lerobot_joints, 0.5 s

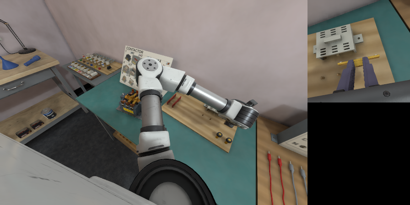R joints -33 108 95 131 121 68 -88, 678 -247 87, 60 -24 -77, -37 -93 0, 17. Torso joints 611. Base. Head 20 47. Camera 245 27 552, 64 23 -73, 34 -94 0
{"j1.pos": -32.6, "j2.pos": 108.3, "j3.pos": 95.4, "j4.pos": 131.1, "j5.pos": 121.1, "j6.pos": 67.9, "j7.pos": -88.4, "grip.pos": 16, "t1.pos": 610.8, "forward.pos": 0.0, "left.pos": 0.0, "turn_left.pos": 0.0, "pan.pos": 19.8, "tilt.pos": 47.0}

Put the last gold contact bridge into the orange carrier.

{"j1.pos": -37.8, "j2.pos": 102.6, "j3.pos": 85.0, "j4.pos": 119.3, "j5.pos": 86.7, "j6.pos": 73.5, "j7.pos": -72.2, "grip.pos": 9, "t1.pos": 611.2, "forward.pos": -0.1, "left.pos": 0.1, "turn_left.pos": 0.0, "pan.pos": 19.7, "tilt.pos": 47.0}
